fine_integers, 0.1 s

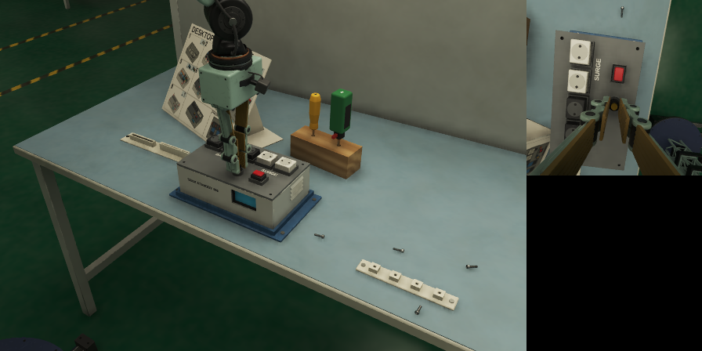R 571 -491 139, 0 0 -100, -100 0 0, 18. Base. Camera -196 -1096 759, 68 47 -56, 56 -83 -2
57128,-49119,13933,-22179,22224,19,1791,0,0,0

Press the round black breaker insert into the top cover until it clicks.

57128,-49119,12633,-22177,22222,30,0,-2,3,0
